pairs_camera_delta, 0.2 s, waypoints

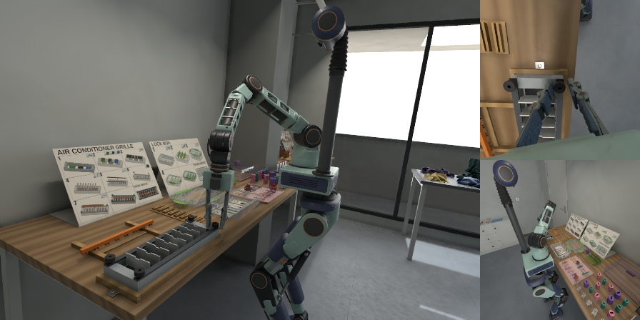R -84 213 924, -8 98 17, 98 11 -16, 36. Base. Camera 1211, 8 -98 -17

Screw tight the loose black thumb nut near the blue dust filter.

position x=+0 y=+1 z=+0 rotation rx=+2.6 ry=-29.1 rz=-4.7 | base forward=+0 left=+0 turn_left=+0.0
